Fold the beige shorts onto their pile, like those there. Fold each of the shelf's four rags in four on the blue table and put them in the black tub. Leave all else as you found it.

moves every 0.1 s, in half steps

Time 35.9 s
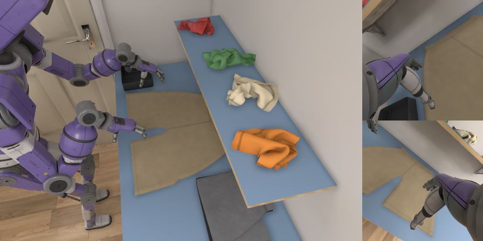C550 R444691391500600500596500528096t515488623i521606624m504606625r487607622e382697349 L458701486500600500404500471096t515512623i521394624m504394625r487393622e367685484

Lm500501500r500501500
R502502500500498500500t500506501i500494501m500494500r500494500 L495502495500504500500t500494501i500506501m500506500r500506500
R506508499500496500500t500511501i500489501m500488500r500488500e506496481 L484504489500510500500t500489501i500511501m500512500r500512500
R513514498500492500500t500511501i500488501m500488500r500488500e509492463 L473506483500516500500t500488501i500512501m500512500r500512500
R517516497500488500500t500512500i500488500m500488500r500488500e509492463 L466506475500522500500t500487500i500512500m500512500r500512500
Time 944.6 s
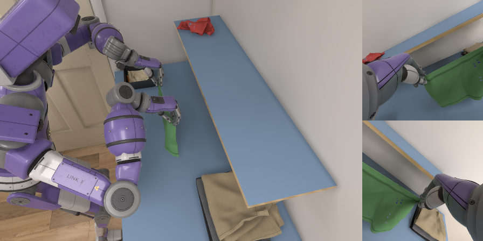C550 R490659388526597503592474529000t513539625i520549625m504547626r487547621e459653312 L473662440522597488406518471000t516456625i523445627m503451627r487453622e396632500

hold
hold
hold
hold
hold
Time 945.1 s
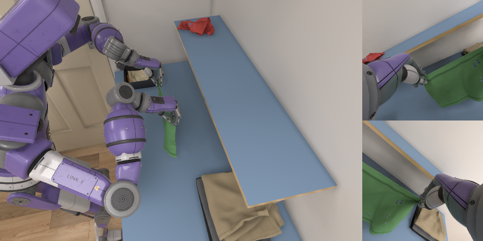C550 R490659388526597503592474529000t513539625i520549625m504547626r487547621e459653312 L473662440522597488406518471000t516456625i523445627m503451627r487453622e396632500

hold
R498500500500504500500 L500496500
R498502500500508500500 L500492498502500500500
R498506500498512502500 L498488498504500503500
R498508498498516502500 L496486497504500503500
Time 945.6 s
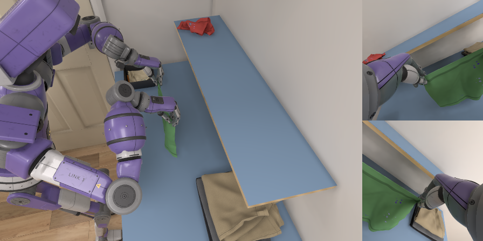C550 R489660388525597500594475522000t513539625i520549625m504547626r487547621e459654314 L473661439521597490406517471000t516456625i523445627m503451627r487453622e397631500

R498508500498518502500 L499482496504500501500
R496508499498518502500e508494522 L499482496504498501500
R496508499498518502500e521456506 L497482495504498501500
R498508500498520502500e531422498 L497480495504500501500
R498508498497520504500e529410499 L497480495506500503500
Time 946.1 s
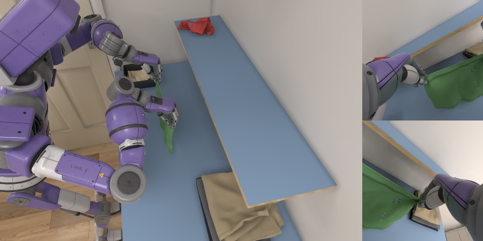C550 R488663387524597493597477505000t514539625i520549625m504547626r487547621e463645317 L472655438520598494406518471000t516456625i523445627m503451627r487453622e401629498

R498508498497520504500e523418506 L497482495506500503500
R498508498497520504500e518426512 L499482496504500501500
R496508499497520504500e513436517 L499482496504498501500
R496506499500518502500e508444520 L499482496506498501500
R498508500500516502500e507456518 L499486496
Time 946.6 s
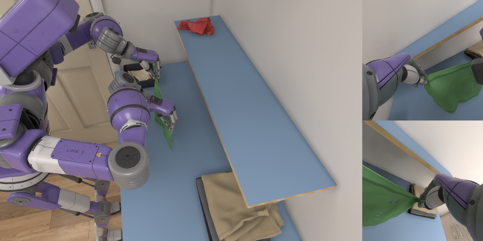C550 R488665386520597488597479488000t514539625i520549625m504547626r487547621e468626321 L471651437519598499406518471000t516456625i523445627m503451627r487453622e405626497

R498506498498514502500e505468517 L498488498502500500500
R498502498498510502500 L498488500502500500500
Re501490506
R500502500500502500500
hold
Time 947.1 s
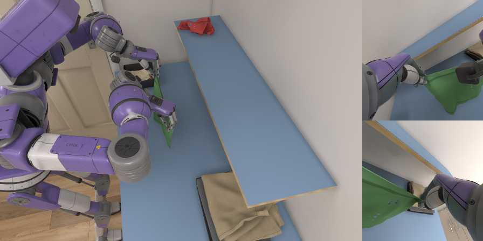C550 R487666386519597485596479482000t514539625i520549625m504547626r487547621e469621324 L471649437519598500406518471000t516456625i523445627m503451627r487453622e406625496

hold
hold
hold
hold
hold
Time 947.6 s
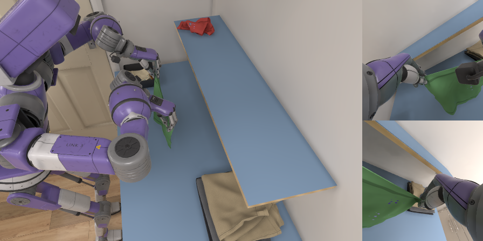C550 R487666386519597485596479482000t514539625i520549625m504547626r487547621e469621324 L471649437519598500406518471000t516456625i523445627m503451627r487453622e406625496

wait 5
R500500498
R495502495502498502500e500494492 L494502497499500504500
R489502492501498506500e499486486 L487506492499500506500
R483504485502496509500e495480481 L482510488499500508500
R479504482504496509500e495474475 L478516488496500509500
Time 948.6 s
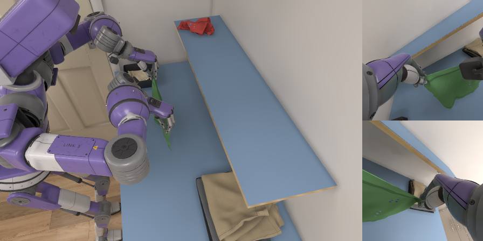C550 R484666384514598487597484484000t514539625i520549625m504547626r487547621e468619321 L468651435514599499405513471000t516456625i523445627m503451627r487453622e407625496

R475508479504494511500e493474470 L472520485495500513500
R471506478504494511500e491472470 L470518484495500513500
R472506476502494513500e491474470 L472516485495500513500
R472506476504494513500e489474470 L471518482497500514500
R474506477504494511500e487474469 L472518485497500514500
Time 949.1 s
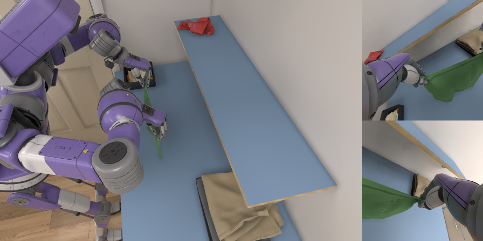C550 R476668378505600491599494489000t514539625i520549625m504547626r487547621e466612313 L459656430502600495404500471000t516456625i523445627m503451627r487453622e409627495

R477504480502496511500e489480470 L476514485496500511500
R483504485502496509500 L481512490496500509500
R486506487501496506500 L485512493499500508500i497513495
R493502493501498504500
hold
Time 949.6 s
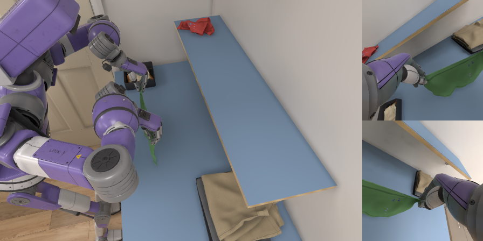C550 R472669375499600493600500492000t514539625i520549625m504547626r487547621e464609307 L455659428495600493405493471000t516455625i522444627m503451626r487453622e410627494

hold
hold
hold
hold
hold
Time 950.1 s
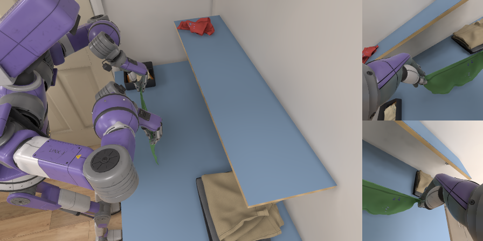C550 R472669375499600493600500492000t514539625i520549625m504547626r487547621e464609307 L455659428495600493405493471000t516455625i522444627m503451626r487453622e410627494

hold
hold
hold
hold
hold
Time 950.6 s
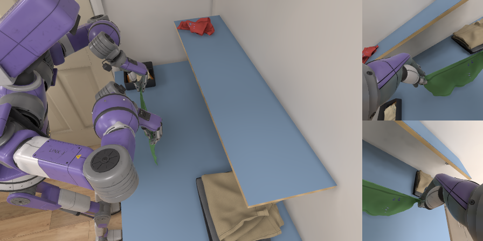C550 R472669375499600493600500492000t514539625i520549625m504547626r487547621e464609307 L455659428495600493405493471000t516455625i522444627m503451626r487453622e410627494

hold
R504508501498500500500 L502506502
R507514503498498498500 L503514505500500498500
R511518506497496495500 L508522510501500496500
R513522508497496495500 L510528512501500496500
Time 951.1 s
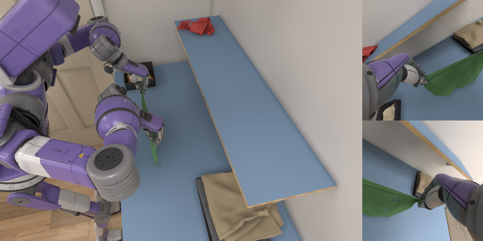C550 R474672376501600491600498494000t514539625i520549625m504547626r487547621e464611309 L457662429497600494404495471000t516455625i522444627m503451626r487453622e409629494

R518522512497494495500 L516530513501500494500
R524522515499494496500 L519530516501500492500
R525518517499494496500 L523526519501500492500
R529516518499494496500 L525524521503500494500
R529514518499496496500 L527520521503498494500e489502506
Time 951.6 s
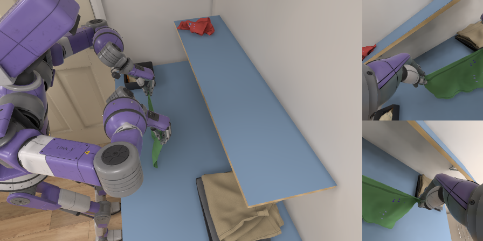C550 R480677380505599490600495499000t514539625i520549625m504547626r487547621e466614312 L462670433502600495404500471000t516455625i522444627m503451626r487453622e405633496

R530512516499496496500 L529520520501498494500
R529510518499494496500 L530518522501500492500
R529512518499496496500e504500513 L530518522503500493500
R529512518499496496500 L530518522503500494500
R529512518499494496500 L530520522501500494500
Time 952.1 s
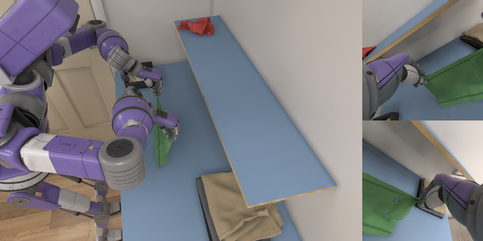C550 R488680385509599489600492503000t514539625i520549625m504547626r487547621e467615316 L471674438507600497405506471000t516455625i522444627m503451626r487453622e403635496

R527516517499494496500 L529522520501500492500
R528516515499494496500 L527522519
R528518515499494496500 L525524519501500494500
R526518515499494496500 L525526519
R525520517499494496500 L523528520503500496500
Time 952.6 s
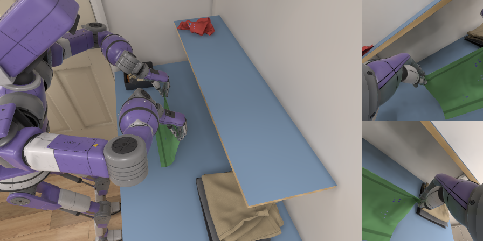C550 R495685390513598488599488509000t514539625i520549625m504547626r487547621e468618320 L478681443511599498405510471000t516456625i522444627m503451626r487453622e401638496

R526522515497494495500 L523528519503500496500
R524524513497492495500e503508515 L523528519501500496500
R524524515499492496500e503508515 L523530519501500496500
R524522515499494496500 L523530519501500494500
R522522512499494496500 L521530516
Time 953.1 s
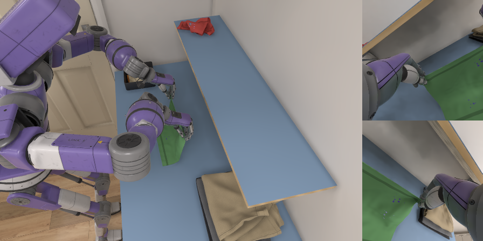C550 R501691394517598486598485515000t513539625i520549625m504547626r487547621e469620324 L484689447515599498405513471000t516456625i522444627m503451626r487453622e401641496

R522526510499494496500 L519532516503500496500e503506496
R522526510501494496500 L521532516
R522526510500496498500 L521532516501500496500
R521528510498496498500 L519532516
R519528510498494498500 L517532515501498496500
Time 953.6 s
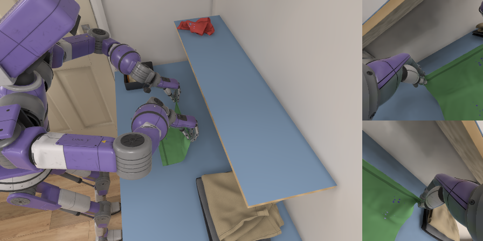C550 R507698397519597486597484520000t513539625i520549625m504547626r487547621e469625328 L489697450517599499406516471000t516456625i522444627m503451626r487453622e402644494

R519522508 L518528513
R515520505500498498500 L512522510502500498500
R509516504500498498500 L508518510502500498500
R506508503 L505510507
hold
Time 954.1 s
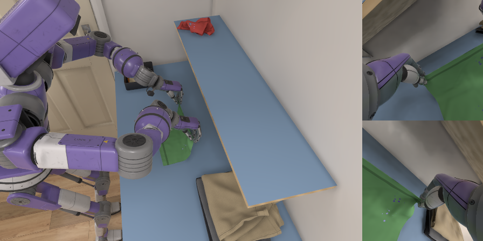C550 R509702398520597487596483522000t513539625i520549625m504547626r487547621e469628330 L492702452518598500406517471000t516456625i522444627m503451626r487453622e403647493

hold
hold
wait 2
R495502495498498500500e500492498 L496502499
R487502492498496500500 L489502496500502500500
R481500490496496499500 L481502492
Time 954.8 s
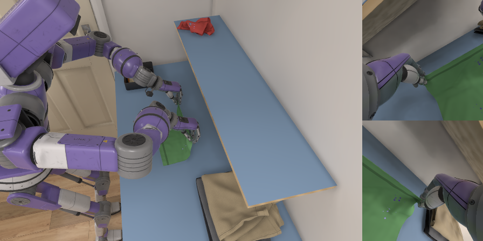C550 R507702397521597486596483524000t513539625i520549625m504547626r487547621e469627329 L491702451518598499406517472000t516456625i522444627m503451626r487453622e402647493

R476502487494496499500 L478504490502504498500
R474508487497496495500 L475512491503502496500
R474514489497498493500 L475520493501500494500
R473522491497500493500 L474526495501500494500
R477528494497500493500 L478528496501500494500
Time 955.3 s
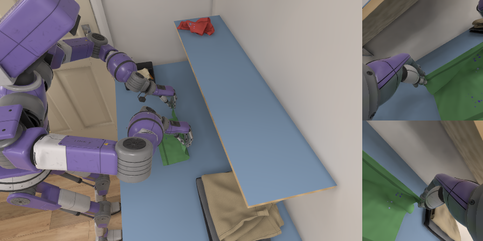C550 R500706394526595484594479527000t513539625i520549625m504547626r487547621e468629328 L484707448522597501406522473000t516456625i522444627m503451626r487453622e398650494

R479528494499500494500e499518508 L480528496501500494500e488510500
R479528492499500494500e498516510 L478526496503500494500
R479528492500500492500 L478526496503500494500
R477528492499500494500 L476528496501500494500
R475528491499502494500 L476526496501500494500
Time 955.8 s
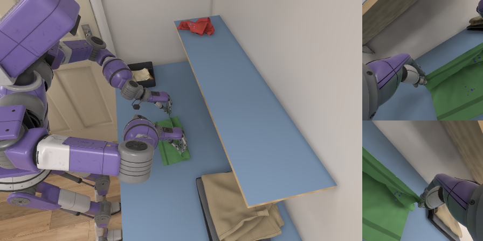C550 R495713393532593483593473527000t513539625i520549625m504547626r487547621e468635330 L478714446527596502407527473000t516456625i522444627m503451626r487453622e394654494

R477528492497502493500 L477526494503500494500
R477528492499500494500 L477528494503500494500
R477526494499500494500 L476528496501500494500
R475528491500500492500 L476526496501500492500
R477526492501500492500e492524509 L478526496501500492500
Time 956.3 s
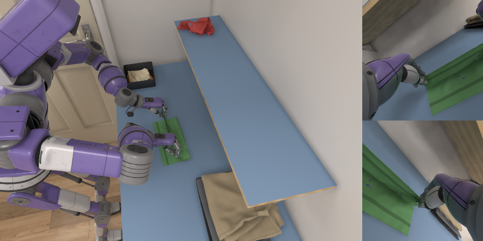C550 R488720391538591482591467526000t513539625i520549625m504547625r487547621e466643332 L472721445533594504409533474000t516456625i521445627m503451626r487453622e389658493

R477526492503500494500e492520509 L478526496503500494500
R481524492501500494500 L480522496503500494500
R485520495501500494500 L484518497501500494500
R489514496 L488514498501500496500
R494506497
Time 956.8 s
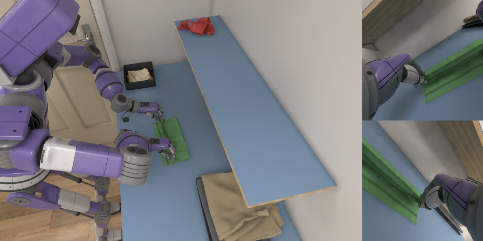C550 R484725390542589483589463526000t513539625i520549625m504547625r487547621e464648334 L468725443537593505411537475000t516456625i521445627m503451626r487453622e386662492

R498502498
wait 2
R498504498502500498500 L498504502500500498500
R496506497e494516489 L494508501
R495510495504498499500e493522482 L492510500502500498500
R495512495507498497500e492520480 L490512500503500496500
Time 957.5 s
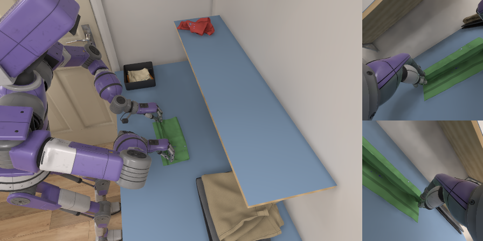C550 R483726389543589485589462526000t513539625i520549625m504547625r487547621e463651332 L467727443538592505411539475000t516456625i521445627m503451626r487453622e385663491

R495512495507498497500e489520482 L488512500501500494500
R495510495507498497500e490520480 L488512500
R495510495507498497500e489520482 L490512500501500496500
R496508497e491516484 L494508501
hold
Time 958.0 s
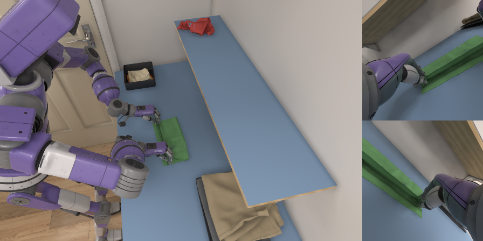C550 R481729389545589491587458525000t513538625i520549625m504547625r487547621e460656328 L464729443542590506413542475000t516456625i521445627m503451626r487453622e383665490

hold
L500500502
hold
Ri500490496 Lm501506496
R498498498t503512496i501496499m500501499r500504501 L498498502t500490496i499508497m501501498r500496500
R496496497t502499498i501508500m500511500r500508500 L496496501t500505499i500497499m501491500r500489501
R497496495t501491499i500515501m500514500r500518501 L496496499t499515499i500491498m501489498r500484501
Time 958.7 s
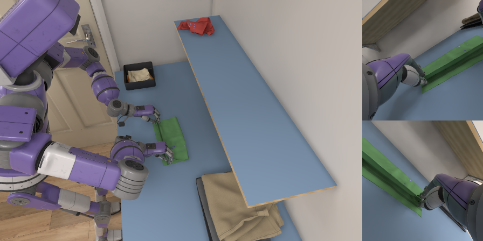C550 R481729388545589491587458525000t515539624i522553626m504553625r487553621e460656327 L463729443542591506413542475000t516457625i521443626m504446626r487446622e383665491

R496496497t501489500i499516501m500514500r500514500 L494496499t499517499i499490498m501486499r501489500
R494496499t500490500i499512500m500510500r500510500 L494496499m500489500r500492499
R494496499t500496500i500504499m500505500 L494496499t500505500i500497501m500494501r500496499
R492498499i500500499 L494496497
R490500498 L493498497
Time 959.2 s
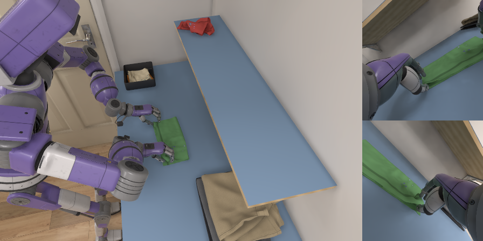C550 R479728388545589491587458525022t515528624i521566625m504565625r487566622e460656326 L462728442542591506413542475023t515472624i521434626m504434625r488435622e382664491

R488500498 L489500496i500501500e502498500
R488498498 L487500495
R489498496 L489498496
R487496495 L487496495
R489490496 L489490496
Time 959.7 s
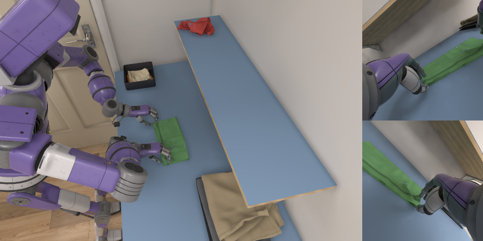C550 R476727387545589491587458525022t515528624i521565625m504565625r487566622e460657326 L458727441542591506413542475022t515472624i521435626m504434625r488434622e381664492

R491484496 L490484498
R494476499 L494476499
R498472500e509484498 L498472500
R500482500e508486500 L500482500
L500494500
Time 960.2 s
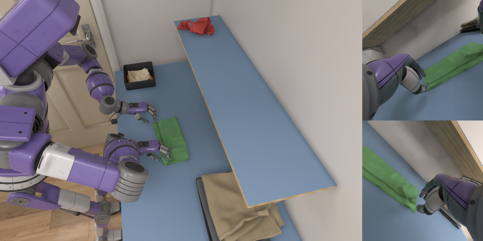C550 R475722386545589491587458525022t515528624i521565625m504565625r487566622e461654325 L457722441542591506413542475022t515472624i521435626m504434625r488434622e380662493

hold
hold
R508500501501498504500t500499500i500501500m500501500r500501500
R517498505500498510500
R527498507499500516500
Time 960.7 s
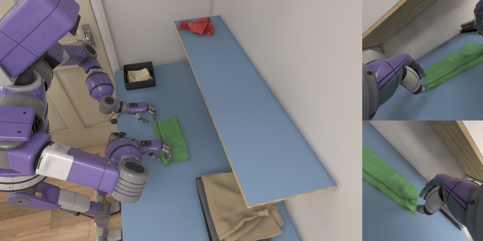C550 R477722387540591491589463525023t515527624i521566625m504566625r487567622e462653324 L457722441542591506413542475022t515472624i521435626m504434625r488434622e380662493

R531500506500500522500
R533498506501498525500
R533498506501498527500e511464486
R531500506499498526500
R527500507499498526500
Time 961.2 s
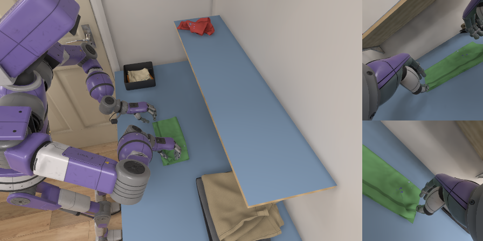C550 R485722389518598491595485527024t515527624i521566625m504566625r487567622e464645320 L457722441542591506413542475022t515472624i521435626m504434625r488434622e380662493

R522502504501498529500
R518502503501498527500
R512508502500498522500
R510516502501500516500
R506526501500500510500e500504508
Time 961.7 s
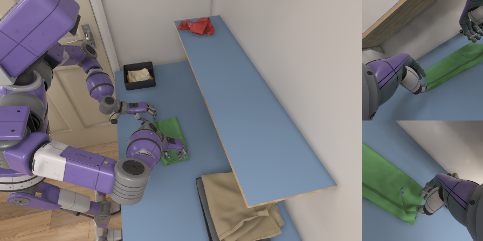C550 R488725390497600492596505527024t515527624i521566625m504566625r487567622e465642318 L457722441542591506413542475022t515472624i521435626m504434625r488434622e380662493

R502532502e498510510
R500528500e497514507
R498522498
hold
R500504500 L500500500
hold
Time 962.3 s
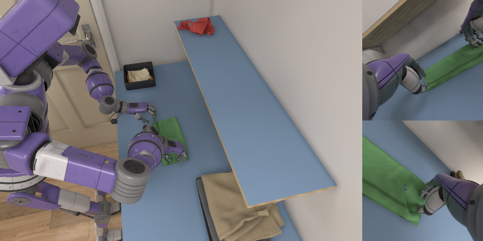C550 R488730390497600492596505528024t515527624i521566625m504566625r487567622e464644320 L457722441542591506413542475022t515472624i521435626m504434625r488434622e380662493

hold
Rt499492500
Rt497480500
hold
hold
hold
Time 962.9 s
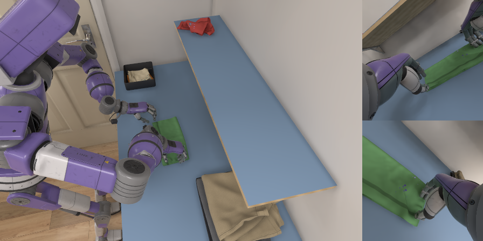C550 R488730390497600492596505528042t512509624i521566625m504566625r487567622e464644320 L457722441542591506413542475022t515472624i521435626m504434625r488434622e380662493

hold
hold
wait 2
R500490500
R500480500
R500484500
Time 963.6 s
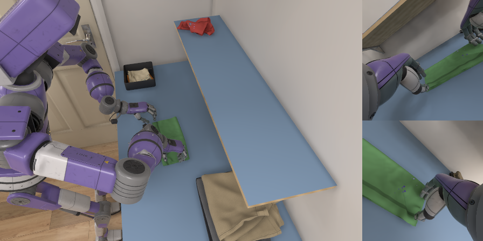C550 R488728390497600492596506528044t512507624i521566625m504566625r487567622e464643320 L457722441542591506413542475022t515472624i521435626m504434625r488434622e380662493

hold
hold
hold
R500486500t503509500i500503500m500503500r500503500 L504498499502504502500t500504500i500496500m500497500r500496500
R500474500500498500500t503515500 L509494498503510505500
R500476500500488498500t502515500 L513488496505518507500m500497500
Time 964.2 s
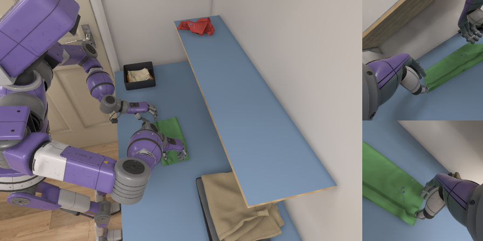C550 R488725390497600492596506528038t514515625i521569625m504568625r487569622e465641319 L458721441541591506411541479027t515475624i521432626m504432625r487432622e380661494

R498486500500478498500t501509499i500496499m500498499 L517486495506524509500
R494490497498472498500t500502500i500501500m500501500e501478482 L524486492506530513500
R493490495499468496500t500505499i500498500m500499500e502476480 L526486491506532513500
R493490495499468496500t501513498i500495499m500498500 L527486489506532513500
R489494492498468498500t500502500i500499500m500500501 L527488487508532514500
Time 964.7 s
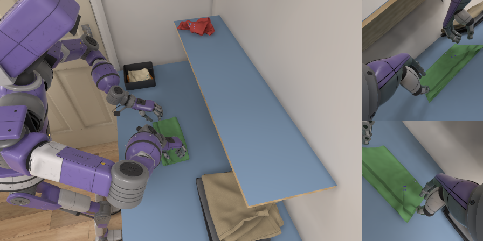C550 R487722389502600490585503552024t515527623i521566625m504568625r487570622e465636314 L464718438531595502405531506030t515476624i521431626m504431625r487430622e385653497

R489494492500468498500t500497501i500503501m500502501 L529490485508532514500e538468505
R489496492501468496500i500505501m500502500 L530494483506532513500e542468502
R487496492501468496500 L532494484506532509500
R487498492498468498500 L532496484507532507500
R489498492498468498500 L534500482507534505500
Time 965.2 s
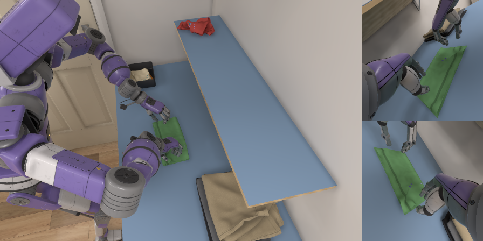C550 R484720387508599492565501576029t515525624i521569625m504569625r487570622e464633308 L472716434522598500409520537030t515476624i521431626m504431625r487430622e395645497

R489498494500468498500e498478489 L538500481507534503500
R491498496500468498500 L541500477507534503500
R493500497501468496500 L541500477507534503500
R493502497501468496500 L539502475507534503500
R494500497501468496500 L542500471507534503500
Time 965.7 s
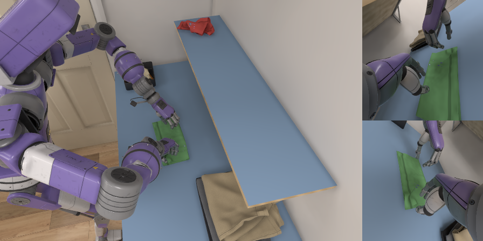C550 R481720386514599495539499592029t515525624i521569625m504569625r487570622e463628305 L482717427519598501426514566030t515476624i521431626m504431625r487430622e412636491

R494502497502468498500 L539502467507534503500
R496502499502468498500 L537504466506534503500
R494502499502468498500 L535502464508532501500
R494504499500468498500 L536500460508530501500e576436396
R494504501501468496500 L530504451507528503500e558470407
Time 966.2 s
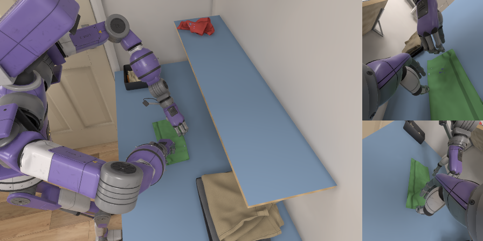C550 R480721386517599501509497600029t515525624i521569625m504569625r487570622e465623307 L493717417518598502450507586030t515476624i521431626m504431625r487430622e435617469

R496504501503468496500 L523508441507524503500e541498424
R496504501502470498500 L524512435504518501500
R496506501500472498500 L525516429502514500500
R498506502500476498500 L523516433502512498500
R498506502502478498500 L520514439502510498500
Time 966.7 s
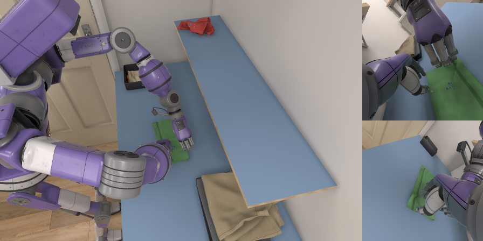C550 R479722386519598508482496598029t515525624i521569625m504569625r487570622e466619313 L500721400517598503466503594030t515476624i521431626m504431625r487430622e444619448

R498504502502482498500 L515512452502508500500
R500504502500490500500 L513508466502506500500
R500502502500494500500 L506504481
hold
hold
